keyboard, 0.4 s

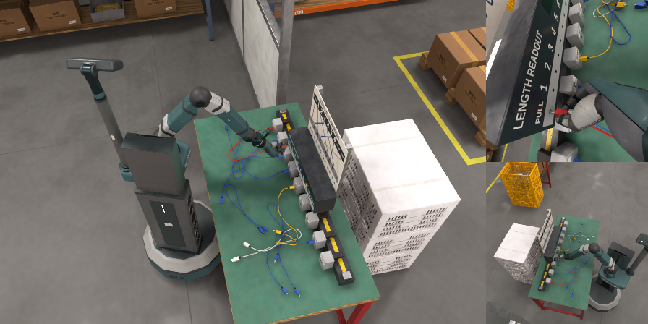R 182 1722 1405, 73 36 58, 22 68 -70, 1, tips 16 36 124, 16 59 125, 7 45 63. Base. Camera 1874, -2 80 60, 100 2 0

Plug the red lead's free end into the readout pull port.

> d9 r1 w3 x1 thumb 2 12 -8 index 2 -11 -9
